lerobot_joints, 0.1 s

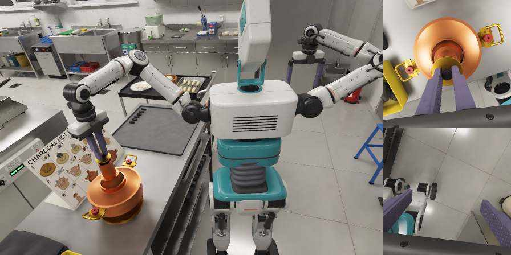R joints -16 115 54 118 -50 106 -131, 300 -309 329, 0 0 -100, 0 -100 0, 128. L joints 158 43 31 91 48 89 -95, -158 586 309, 0 0 -100, 89 -46 0, 19. Torso joints 378. Base. Camera -802 177 859, 82 7 -57, 3 -100 -8
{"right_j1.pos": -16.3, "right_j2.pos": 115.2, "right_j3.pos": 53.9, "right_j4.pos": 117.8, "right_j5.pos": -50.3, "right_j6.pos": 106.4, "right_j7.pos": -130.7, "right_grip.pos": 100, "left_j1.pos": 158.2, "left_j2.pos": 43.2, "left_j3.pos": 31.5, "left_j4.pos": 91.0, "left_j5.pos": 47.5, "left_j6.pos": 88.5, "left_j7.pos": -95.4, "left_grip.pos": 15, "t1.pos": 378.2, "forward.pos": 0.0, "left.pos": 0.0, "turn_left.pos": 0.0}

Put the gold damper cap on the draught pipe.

{"right_j1.pos": -16.3, "right_j2.pos": 115.2, "right_j3.pos": 53.9, "right_j4.pos": 117.8, "right_j5.pos": -50.3, "right_j6.pos": 106.4, "right_j7.pos": -130.7, "right_grip.pos": 100, "left_j1.pos": 158.1, "left_j2.pos": 43.1, "left_j3.pos": 31.7, "left_j4.pos": 91.3, "left_j5.pos": 47.6, "left_j6.pos": 88.3, "left_j7.pos": -95.6, "left_grip.pos": 0, "t1.pos": 378.3, "forward.pos": 0.1, "left.pos": 0.0, "turn_left.pos": 0.0}
